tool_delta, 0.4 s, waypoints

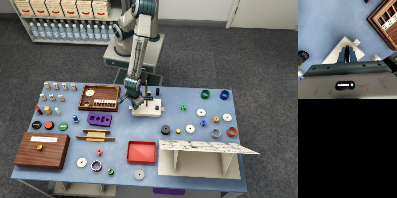R -81 1170 695, 0 100 0, -68 0 73, 12. Base. Camera 1234, 0 84 54, 100 0 0

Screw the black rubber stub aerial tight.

R501500500500500497512 B500500500
